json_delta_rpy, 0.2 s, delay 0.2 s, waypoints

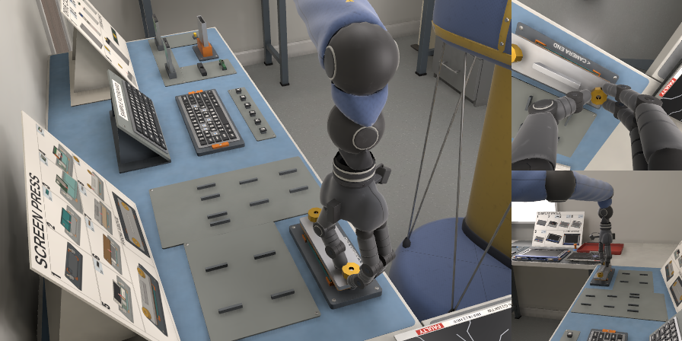R 790 300 55, -1 0 -100, -18 98 0, 18, tips 0 -21 175, 15 19 178, -15 20 178. Camera 1212 802 703, -38 -73 -57, -86 50 -7

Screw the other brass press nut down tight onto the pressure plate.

{"arm": {"position": {"x": -1.8, "y": 0.3, "z": -0.1}, "rotation": {"roll": 0.0, "pitch": -0.3, "yaw": -43.1}, "grip": 0.02, "thumb": {"thumb_x": 0.0, "thumb_y": 10.9, "thumb_z": -3.8}, "index": {"index_x": 0.0, "index_y": -9.1, "index_z": -3.0}, "middle": {"middle_x": 0.0, "middle_y": -12.1, "middle_z": -4.0}}}
